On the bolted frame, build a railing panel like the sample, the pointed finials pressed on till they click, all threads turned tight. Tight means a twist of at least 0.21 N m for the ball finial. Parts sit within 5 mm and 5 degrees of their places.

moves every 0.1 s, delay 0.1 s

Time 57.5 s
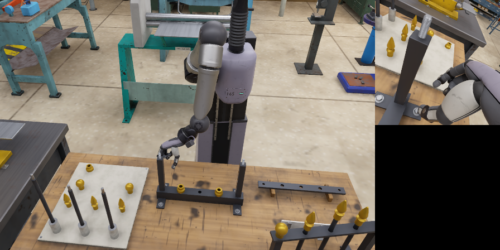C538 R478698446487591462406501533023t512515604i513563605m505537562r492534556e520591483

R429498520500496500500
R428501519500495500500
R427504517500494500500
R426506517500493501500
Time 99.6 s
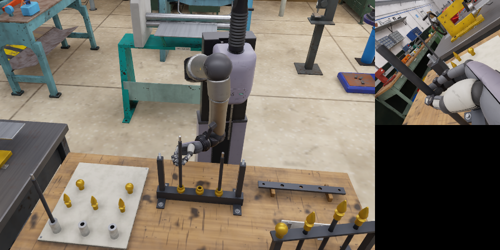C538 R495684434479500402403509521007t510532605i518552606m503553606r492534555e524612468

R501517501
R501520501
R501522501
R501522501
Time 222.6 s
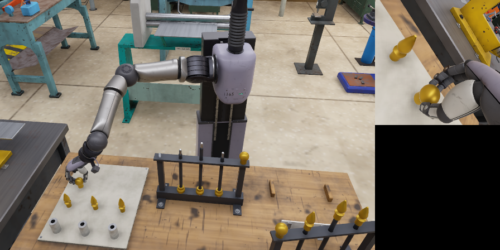C538 R398714442499600499400499491024t512520604i520557605m505556605r492536546e441643513

R547449497485495513500
R553447499485495514500
R557447501487495513500
R559450502490494511500
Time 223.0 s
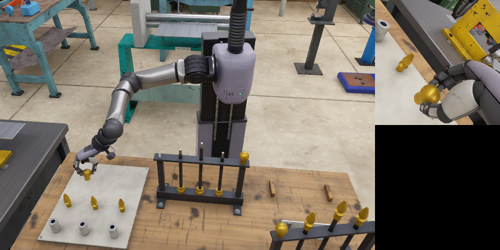C538 R410701440488598485402486486024t512520604i520557605m505556605r492536546e441660527

R561453501493493508500
R564456499497493506500
R566459497500492503500
R567461495504492500500
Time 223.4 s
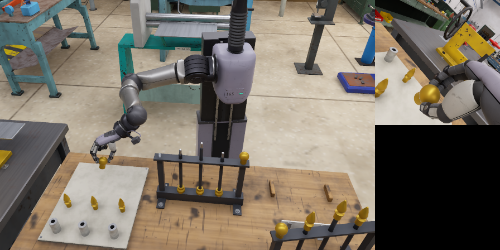C538 R425687440480595475405475483024t512520604i520557605m505556605r492536546e442662529

R568463494507492497500
R568465493511491495500
R568466492514491493500
R567468491516491491500
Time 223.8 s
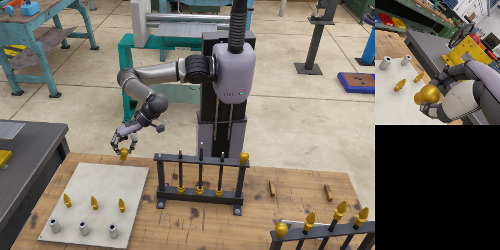C538 R448674438482596477407476473024t512520604i520557605m505556605r492536546e440649520

R565470491517491489500t502516496m500492498
R557475492515492489500
R547481493513494490500
R532491496509496493500
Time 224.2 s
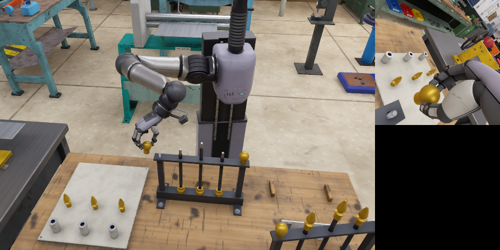C538 R468665436493599492408491461024t512520604i520557605m506556605r492536546e445627508

R518500498
R509504499
hold
hold
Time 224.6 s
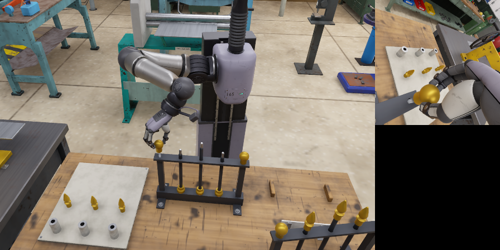C538 R476663435499600500409500458024t512520604i520557605m506556606r492536546e449621503

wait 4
R501500501
hold
hold
hold
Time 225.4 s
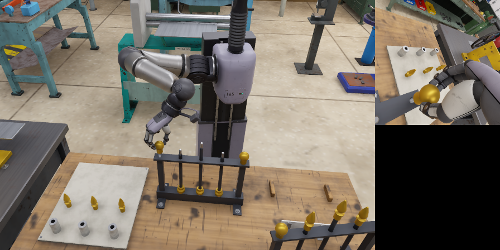C538 R476664435500600500409500458024t512520604i520557605m506556606r492536546e449621503

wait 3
R501501501
R500502501
R500504501
R500505501
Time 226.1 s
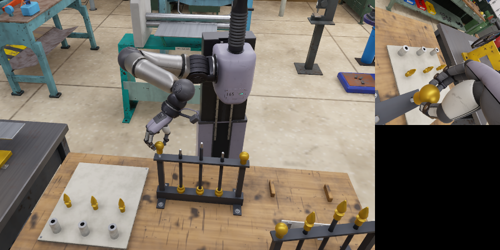C538 R476665435500600500409500458024t512520604i520557605m506556606r492536546e449621503

R501507501
R501508501
R501507500
R501505500
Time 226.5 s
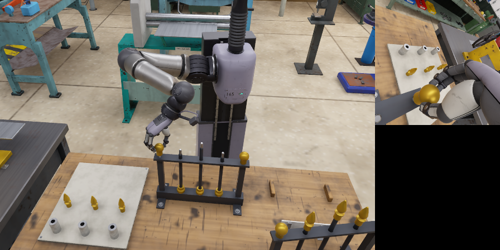C538 R476667435500600500409500458024t512520604i520557605m506556606r492536546e448622503

hold
hold
R501500501
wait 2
R501500501500513500500
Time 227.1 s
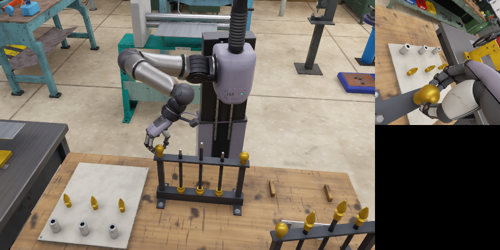C538 R476668435500600500409500458024t512520604i520557605m506555605r492536546e448623503

R502500501500527500500
R502500501500545500500e530464474
R503500501500558500500e543452470
R502500501500567500500e555446469
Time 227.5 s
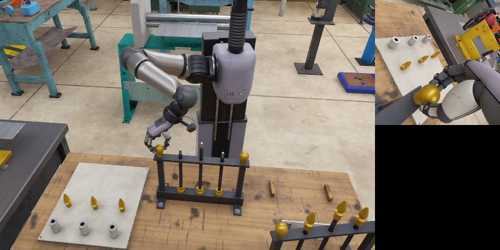C538 R476668435500600500402500478024t512520604i520557605m506556605r492536546e452618499

R503500501500572501500e558454469
R502500501500574501500e556467471
R503499501499574501500e545483473
R503499500499574501500
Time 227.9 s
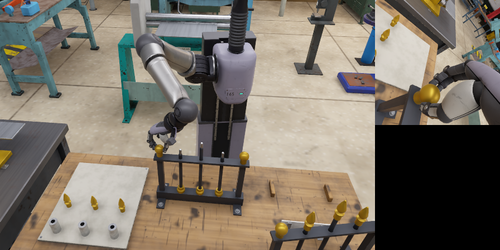C538 R476669435500600501418500557024t512520604i520557605m506555605r492536546e468603489

R503499500499574501500t502517496m499492497
R502500499500573500500
R502500499500573500500
R502500499500573500500
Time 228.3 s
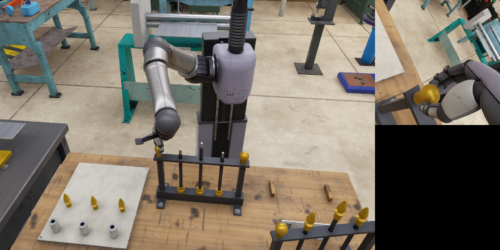C538 R477669435500600500483500599024t512520604i520557605m505555605r492536546e475604483

R502500499500573500500e474514509
R501500499500573500500e460519520
R501500499500574499500e448527532
R501500499500574499500e442535542
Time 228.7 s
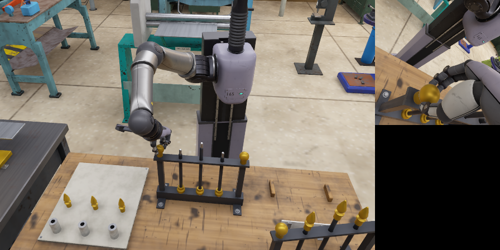C538 R477669435499600500557501582024t513520604i520557605m505555605r492536546e469608484

R500500499500574499500e444539550
R500500499500574499500e448545555
R500500499500574499500e454552558
R500500499499574499500e461562555
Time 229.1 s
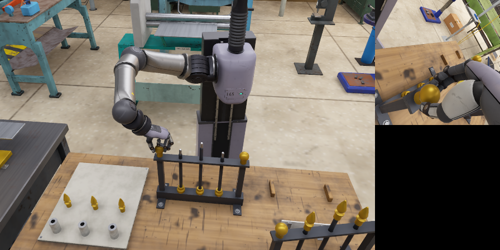C538 R477669434498600501596501527024t512520604i520557605m505555605r492536546e452619498

R500500499499572499500
R500499499498565499500
R500499499498554499500
R501499499497537499500
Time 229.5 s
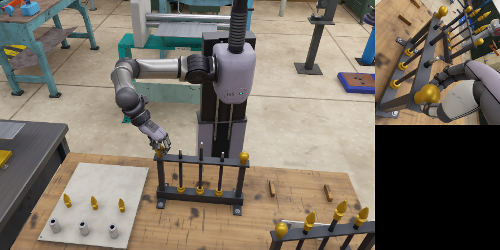C538 R476669434499600502584502446024t512520604i520557605m505556605r492536546e442636513

hold
hold
hold
hold
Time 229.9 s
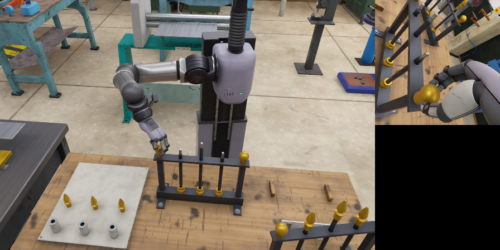C538 R476669434500600500569500428024t512520604i520557605m505556605r492536546e440645518

hold
R501500500t502512497i500494499m500494498
Rt501504499i500498499m500498499
Rt500499500i500501500m500501500
Rt500498500i499502500m500502500
Rt500497500i500504500m500503500
Rt500496500i500505500m500504500
Rt500496500i500505500m500507500r500499504
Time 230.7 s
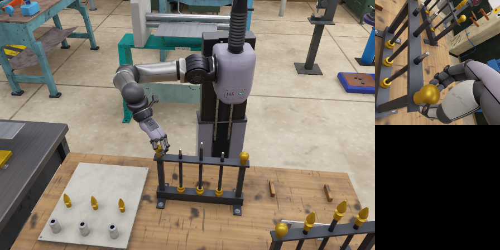C538 R476669434500600500569500427029t512517604i520560605m505558605r492536546e440646518

Rt500498500i500502500m500505500r500499505
Rr500499506
Ri500500501r500499505
R501499500500498500500r500499504
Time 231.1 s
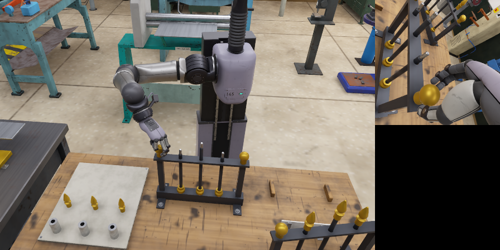C538 R476669434500600500569500427037t512514604i520564605m505564605r492535551e440646518

R501500500501487500500
R502500500501472501500
R502500501501453501500r500500501e507463476
R503499500500439500500
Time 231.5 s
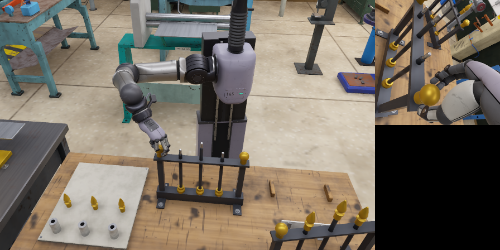C538 R476669434500600500576500435037t512514604i520564606m505564605r492534555e441643517

R504499500500430499500
R505498500499426498500
R504498500499424498500
R504498501499424498500
